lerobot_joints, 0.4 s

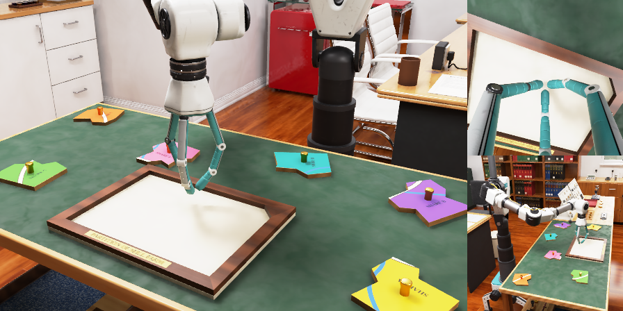R joints 70 19 -71 75 68 -96 -21, 675 -86 48, 0 -1 -100, 29 96 -1, 9, tips 0 -11 200, 9 6 200, -10 6 200. Torso joints 415. Base. Camera 1366 328 471, -82 -39 -41, -43 90 0
{"j1.pos": 69.7, "j2.pos": 19.2, "j3.pos": -71.4, "j4.pos": 75.1, "j5.pos": 67.6, "j6.pos": -95.7, "j7.pos": -21.4, "grip.pos": 5, "thumb_x.pos": 0.0, "thumb_y.pos": -10.7, "thumb_z.pos": 199.7, "index_x.pos": 9.0, "index_y.pos": 5.5, "index_z.pos": 199.5, "middle_x.pos": -9.7, "middle_y.pos": 5.5, "middle_z.pos": 199.8, "t1.pos": 415.0, "forward.pos": 0.0, "left.pos": 0.0, "turn_left.pos": 0.0}

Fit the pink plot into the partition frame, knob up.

{"j1.pos": 70.4, "j2.pos": 20.1, "j3.pos": -70.5, "j4.pos": 77.1, "j5.pos": 68.3, "j6.pos": -97.0, "j7.pos": -20.5, "grip.pos": 7, "thumb_x.pos": 0.0, "thumb_y.pos": -12.7, "thumb_z.pos": 199.7, "index_x.pos": 11.0, "index_y.pos": 6.5, "index_z.pos": 199.5, "middle_x.pos": -11.6, "middle_y.pos": 6.5, "middle_z.pos": 199.8, "t1.pos": 415.0, "forward.pos": -0.1, "left.pos": 0.1, "turn_left.pos": 0.0}
